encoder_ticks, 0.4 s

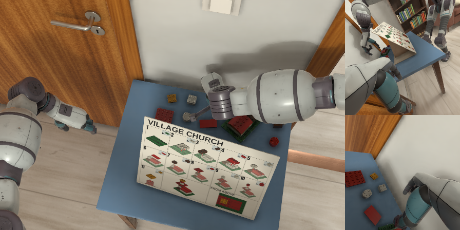R joints 144 36 -124 110 57 -67 83, 774 -143 127, -2 -22 -98, 100 -3 -1, 49, tips 21 10 153, 21 105 155, 9 54 93. L joints 124 45 -104 63 134 -84 -103, 809 339 95, 0 0 -100, 40 92 0, 50, tips 21 -10 153, 21 -106 155, 9 -54 93. Torso joints 332. Base. Camera 227 138 1449, 37 -8 -93, -28 -96 -2
3685,2458,635,3304,2698,1281,2990,49,21,10,153,21,105,155,9,54,93,3458,2564,861,2764,3569,1093,875,50,21,-10,153,21,-106,155,9,-54,93,332,0,0,2048

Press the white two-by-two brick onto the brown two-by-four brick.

3686,2469,614,3217,2811,1623,2530,50,21,10,153,21,106,155,9,54,93,3459,2564,861,2764,3569,1093,874,50,21,-9,153,22,-106,154,9,-54,92,331,0,0,2048
